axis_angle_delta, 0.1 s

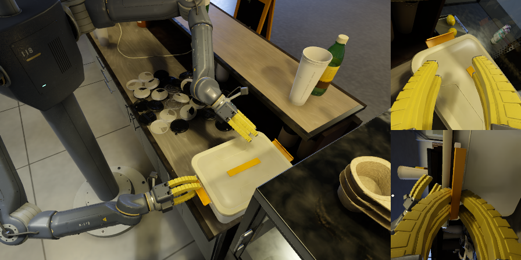R 704 -77 152, 66 75 -4, -3 -2 -100, 3. L 815 152 235, 87 -10 -49, 21 -81 54, 55. Camera 854 -445 905, -26 59 -76, 91 42 1

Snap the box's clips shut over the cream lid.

right position: 0.0 0.0 0.0; rotation: -0.61 -0.79 -0.04 0.9; gripper: 0.0
left position: 3.4 2.9 -0.4; rotation: 0.94 -0.35 0.00 7.8; gripper: 5.5
